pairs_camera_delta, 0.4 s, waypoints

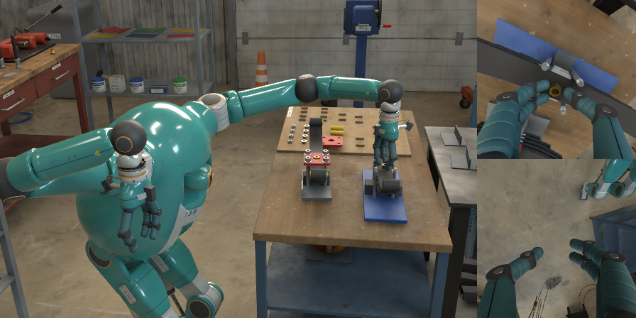R -210 171 1225, 3 91 41, 42 -39 82, 40, tips 0 -29 145, 12 28 146, -12 28 146. L 461 13 1790, 3 91 42, 21 40 -89, 21, tips 0 20 146, 12 -19 147, -12 -19 146. Base. Camera 886, -4 -91 -41

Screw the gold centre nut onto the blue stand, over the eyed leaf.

R: position x=+0 y=+0 z=+0 grip=+1 thumb thumb_x=+0 thumb_y=+0 thumb_z=+0 index index_x=+0 index_y=+0 index_z=+0 middle middle_x=+0 middle_y=+0 middle_z=+0 | L: position x=+2 y=-1 z=+1 rotation rx=-1.8 ry=-48.3 rz=-22.3 grip=+1 thumb thumb_x=+0 thumb_y=+0 thumb_z=+0 index index_x=+0 index_y=+0 index_z=+0 middle middle_x=+0 middle_y=+0 middle_z=+0 | base forward=+0 left=+0 turn_left=+0.0
